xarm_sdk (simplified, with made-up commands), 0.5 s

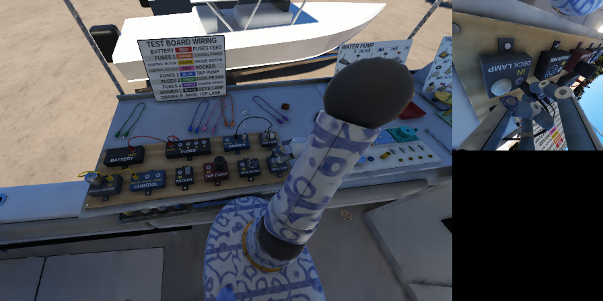R 353 -112 69, 25 61 -76, 29 70 65, 20, tips 0 28 102, 13 5 144, -11 5 144. Base. Head -8 55. Camera 12 141 649, 57 -8 -82, -14 -99 0
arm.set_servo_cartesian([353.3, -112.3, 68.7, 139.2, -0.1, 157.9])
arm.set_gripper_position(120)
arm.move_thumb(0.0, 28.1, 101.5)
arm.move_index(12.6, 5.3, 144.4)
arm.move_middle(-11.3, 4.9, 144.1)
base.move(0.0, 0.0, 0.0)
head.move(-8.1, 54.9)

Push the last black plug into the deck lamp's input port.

arm.set_servo_cartesian([351.1, -118.7, 68.1, 147.8, 0.1, 157.9])
arm.set_gripper_position(29)
arm.move_thumb(0.0, 28.2, 101.9)
arm.move_index(-8.7, 0.4, 132.1)
arm.move_middle(9.7, 1.1, 131.9)
base.move(0.0, -0.2, 0.0)
head.move(-8.1, 54.7)
